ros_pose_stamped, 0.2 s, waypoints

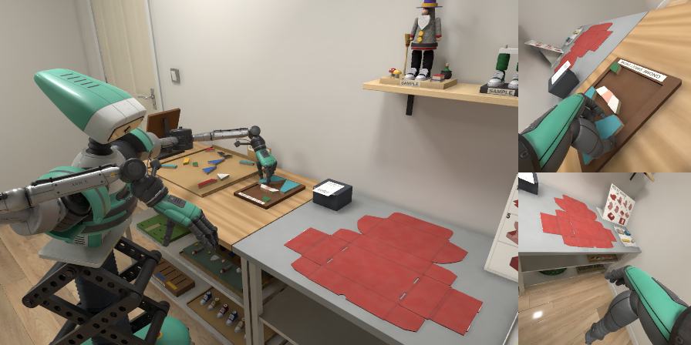R 404 -290 226, 0 0 -100, 100 0 0, 96, tips 15 -12 123, 21 106 124, 4 106 125, -13 107 122, -28 104 102. L 554 506 30, 0 2 -100, -57 82 2, 21, tips 15 -22 124, 15 -73 125, 7 -45 63, -10 -43 56, -22 -42 51. Base. Camera 624 -1036 725, -6 92 -39, 100 5 -3
right_pose: {position: {x: 0.4038, y: -0.2898, z: 0.2256}, orientation: {x: -0.707, y: -0.707, z: 0.000, w: 0.000}}
right_gripper: {position: 0.0960}
right_thumb: {thumb_x: 0.0149, thumb_y: -0.0120, thumb_z: 0.1231}
right_index: {index_x: 0.0211, index_y: 0.1056, index_z: 0.1242}
right_middle: {middle_x: 0.0039, middle_y: 0.1063, middle_z: 0.1253}
right_ring: {ring_x: -0.0126, ring_y: 0.1067, ring_z: 0.1216}
right_little: {little_x: -0.0282, little_y: 0.1043, little_z: 0.1022}
left_pose: {position: {x: 0.5535, y: 0.5060, z: 0.0302}, orientation: {x: -0.300, y: 0.954, z: 0.009, w: 0.001}}
left_gripper: {position: 0.0214}
left_thumb: {thumb_x: 0.0154, thumb_y: -0.0223, thumb_z: 0.1240}
left_index: {index_x: 0.0150, index_y: -0.0727, index_z: 0.1253}
left_middle: {middle_x: 0.0067, middle_y: -0.0447, middle_z: 0.0629}
left_ring: {ring_x: -0.0103, ring_y: -0.0428, ring_z: 0.0558}
left_little: {little_x: -0.0220, little_y: -0.0421, little_z: 0.0507}
base: {forward: 0.0000, left: 0.0000, turn_left: 0.000}

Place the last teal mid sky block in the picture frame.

left_pose: {position: {x: 0.5536, y: 0.5060, z: 0.0303}, orientation: {x: -0.300, y: 0.954, z: 0.009, w: 0.001}}
left_gripper: {position: 0.0226}
left_thumb: {thumb_x: 0.0154, thumb_y: -0.0207, thumb_z: 0.1240}
left_index: {index_x: 0.0151, index_y: -0.0738, index_z: 0.1253}
left_middle: {middle_x: 0.0068, middle_y: -0.0442, middle_z: 0.0633}
left_ring: {ring_x: -0.0106, ring_y: -0.0431, ring_z: 0.0557}
left_little: {little_x: -0.0214, little_y: -0.0417, little_z: 0.0511}
